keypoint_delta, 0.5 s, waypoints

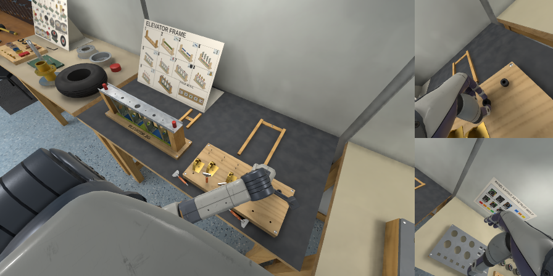R 580 142 -54, 0 100 0, 56 0 83, 96, tips 15 -12 123, 21 106 124, 4 106 125, -13 107 122, -28 104 102. L 205 652 280, 0 100 0, -57 0 -82, 4, tips 15 -33 124, 16 -60 125, 7 -44 69, -10 -40 61, -21 -39 55. Base. Camera 699, 0 79 62, 100 0 0

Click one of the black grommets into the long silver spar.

R500500500 L484475512502500504497500496t501486496i502514495m500500495r500500496l499499497 B500500500
